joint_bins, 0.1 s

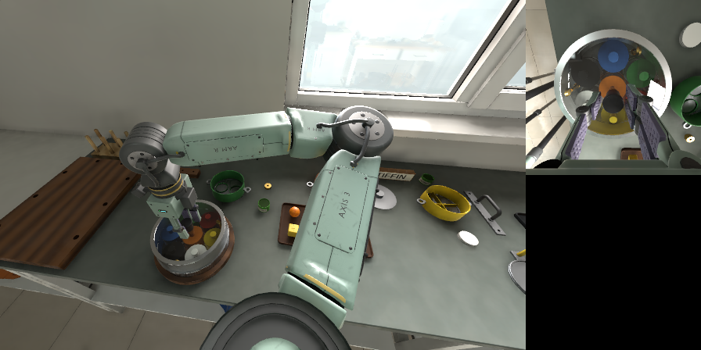R joints 24 106 -77 130 -70 89 17, 476 245 105, 1 0 -100, 100 1 1, 40. Torso joints 619. Base. Camera 237 12 552, 70 10 -70, 14 -99 0

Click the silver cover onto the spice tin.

128 128 128 128 128 128 128 91 128 128 128 128
